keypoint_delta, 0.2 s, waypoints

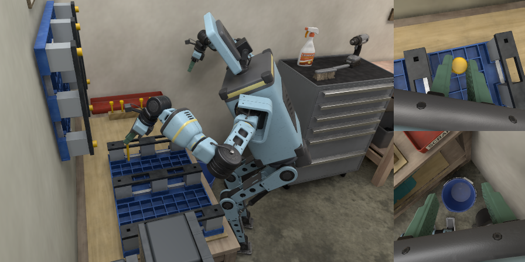R -2 746 1805, -37 93 4, 11 0 99, 61. L -236 722 996, -61 79 6, 10 0 100, 20. Base. Camera 974, 3 56 83, 100 -5 0

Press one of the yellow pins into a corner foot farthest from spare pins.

R500500500 L509499450497500473503500513
